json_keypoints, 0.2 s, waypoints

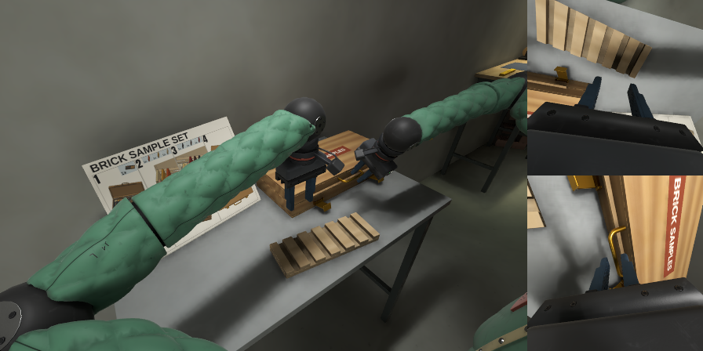R 590 -232 91, 49 -6 -87, 86 -12 49, 22. L 573 61 163, 0 0 -100, 14 99 0, 48. Camera 242 434 577, 65 -52 -56, -65 -76 -5
{"right": {"points": [530.8, -225.4, 195.7, 571.7, -230.0, 81.1, 607.7, -234.9, 101.8]}, "left": {"points": [573.4, 60.6, 283.5, 578.1, 94.7, 163.6, 568.7, 27.4, 163.4]}}

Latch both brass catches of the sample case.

{"right": {"points": [532.9, -230.9, 215.6, 549.6, -232.7, 92.0, 611.5, -238.1, 119.1]}, "left": {"points": [573.8, 55.3, 282.2, 578.5, 89.5, 162.3, 569.0, 22.2, 162.1]}}
